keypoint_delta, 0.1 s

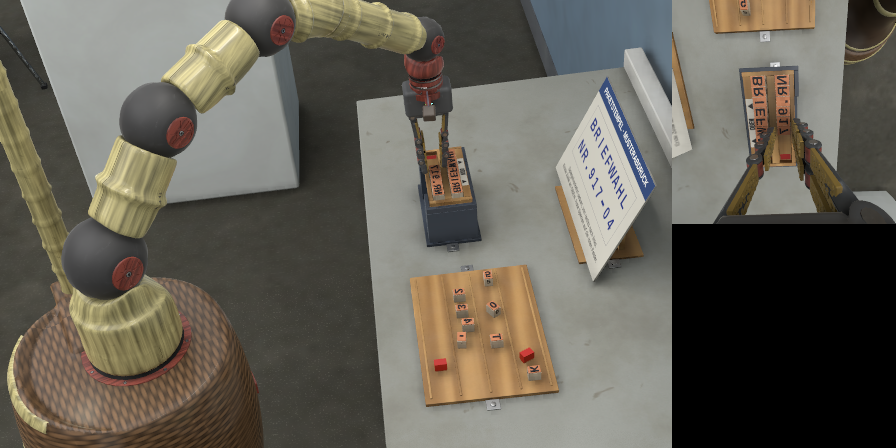R 37 1251 1654, 1 100 0, -100 1 -3, 26. Camera 1385, -8 64 76, 99 13 0

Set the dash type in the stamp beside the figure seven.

R502484474498501504499501495
